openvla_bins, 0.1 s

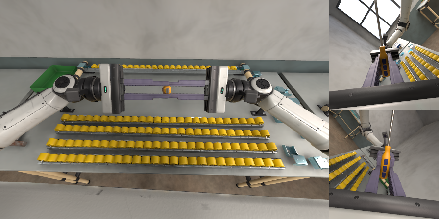R 6 -58 378, -100 -1 1, 1 -99 -16, 22. L 0 -54 352, 100 1 -2, -1 99 15, 22. Base. Head 3 54. Camera 525, 0 -59 -81

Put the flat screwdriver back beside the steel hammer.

128 128 128 128 128 128 0 128 128 128 128 128 128 1 147 128 129 128 128
